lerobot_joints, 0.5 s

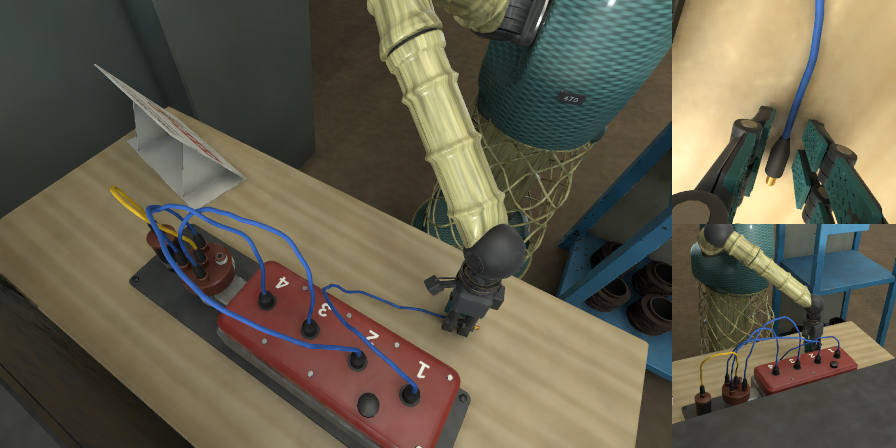R joints 121 26 38 99 117 49 140, 782 -134 871, 5 6 -100, -100 -1 -6, 28. Torso joints 603. Camera 1123 -274 1566, -55 -20 -81, -35 94 1
{"j1.pos": 121.4, "j2.pos": 26.3, "j3.pos": 38.3, "j4.pos": 99.2, "j5.pos": 117.5, "j6.pos": 48.9, "j7.pos": 139.9, "grip.pos": 25, "t1.pos": 602.7}

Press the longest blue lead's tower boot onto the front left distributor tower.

{"j1.pos": 121.3, "j2.pos": 26.2, "j3.pos": 38.3, "j4.pos": 99.1, "j5.pos": 117.5, "j6.pos": 48.9, "j7.pos": 139.8, "grip.pos": 8, "t1.pos": 602.6}
